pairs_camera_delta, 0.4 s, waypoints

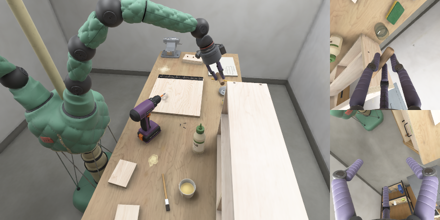R -616 53 474, 6 73 68, 98 10 -19, 102. L 259 -162 900, 49 70 52, 42 -72 55, 28. Camera 812, -6 -73 -68

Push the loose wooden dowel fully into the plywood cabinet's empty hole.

R: position x=+0 y=+0 z=+0 rotation rx=-0.1 ry=+0.0 rz=+0.0 grip=+1 | L: position x=+66 y=+9 z=-18 rotation rx=+0.0 ry=+0.9 rz=-1.0 grip=-28
